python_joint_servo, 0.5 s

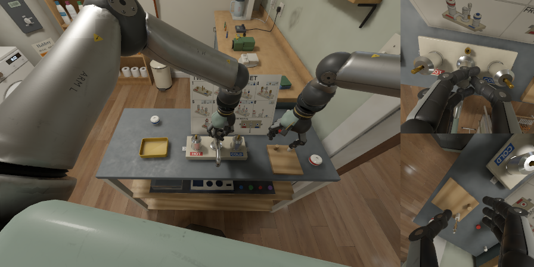R joints 109 39 -119 100 -71 12 92, 544 -246 159, -1 0 -100, 56 83 0, 59, tips 0 -39 145, 23 37 146, 0 38 147, -23 37 147. L joints 110 0 -128 86 -56 21 -80, 545 7 123, 0 4 -100, 25 -97 -4, 23, tips 0 13 144, 23 13 139, 0 -28 147, -23 9 140. Torso joints 761. Base. Head 11 53. Camera 131 11 678, 59 12 -80, 19 -98 0
right.servo_j([1.907, 0.689, -2.084, 1.742, -1.238, 0.206, 1.613])
right.gripper.move(0.059)
right.move_thumb(0.000, -0.039, 0.145)
right.move_index(0.023, 0.037, 0.146)
right.move_middle(0.000, 0.038, 0.147)
right.move_ring(-0.023, 0.037, 0.147)
left.servo_j([1.918, 0.005, -2.235, 1.510, -0.972, 0.371, -1.388])
left.gripper.move(0.023)
left.move_thumb(0.000, 0.013, 0.144)
left.move_index(0.023, 0.013, 0.139)
left.move_middle(0.000, -0.028, 0.147)
left.move_ring(-0.023, 0.009, 0.140)
torso.move(0.761)
base.move(0.000, 0.000, 0.000)
head.move(0.193, 0.926)

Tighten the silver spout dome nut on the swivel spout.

right.servo_j([1.908, 0.688, -2.083, 1.744, -1.238, 0.206, 1.616])
right.move_index(0.023, 0.038, 0.147)
right.move_middle(0.000, 0.038, 0.146)
right.move_ring(-0.023, 0.038, 0.147)
left.servo_j([1.921, 0.013, -2.231, 1.535, -0.980, 0.356, -1.642])
left.gripper.move(0.008)
left.move_thumb(0.000, -0.012, 0.130)
left.move_index(0.023, 0.012, 0.139)
left.move_middle(0.000, -0.003, 0.139)
left.move_ring(-0.023, 0.008, 0.140)
